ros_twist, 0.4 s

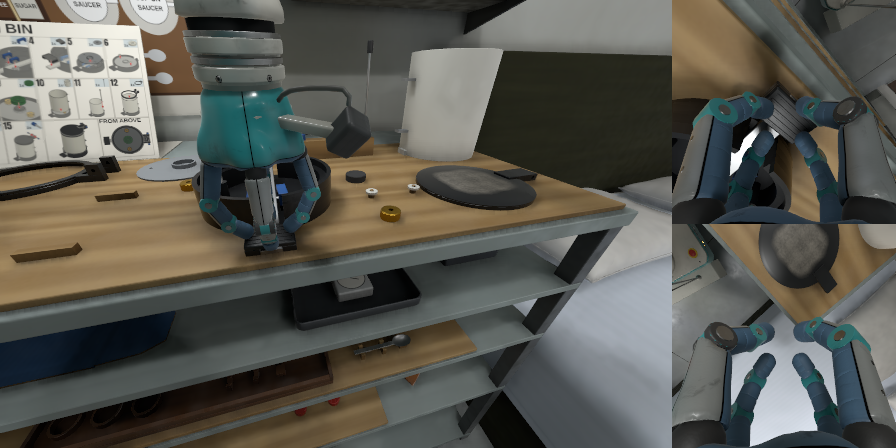R 426 -268 283, 21 1 -98, 33 -94 7, 26, tips 0 -20 123, 20 0 124, 0 20 123, -20 0 123. L 375 69 35, 9 2 -100, -96 -25 -10, 30, tips 0 22 123, 20 0 122, 0 -22 123, -23 0 122. Base. Head 0 32. Camera 165 0 165, 85 0 -52, 0 -100 0

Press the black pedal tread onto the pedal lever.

right_twist: {linear: {x: 0.000, y: 0.000, z: 0.000}, angular: {x: 0.00, y: 0.00, z: 0.00}}
right_gripper: {position: 0.026}
right_thumb: {thumb_x: 0.000, thumb_y: 0.000, thumb_z: 0.000}
right_index: {index_x: 0.000, index_y: 0.000, index_z: 0.000}
right_middle: {middle_x: 0.000, middle_y: 0.000, middle_z: 0.000}
right_ring: {ring_x: 0.000, ring_y: 0.000, ring_z: 0.000}
left_twist: {linear: {x: 0.000, y: 0.000, z: 0.007}, angular: {x: 0.00, y: 0.00, z: 0.00}}
left_gripper: {position: 0.039}
left_thumb: {thumb_x: 0.000, thumb_y: 0.012, thumb_z: 0.000}
left_index: {index_x: 0.022, index_y: 0.000, index_z: 0.002}
left_middle: {middle_x: 0.000, middle_y: -0.012, middle_z: 0.000}
left_ring: {ring_x: -0.019, ring_y: 0.000, ring_z: 0.003}
cmd_vel: {linear: {x: 0.000, y: 0.000}, angular: {z: 0.000}}
head: {pan: 0.00, tilt: 0.00}
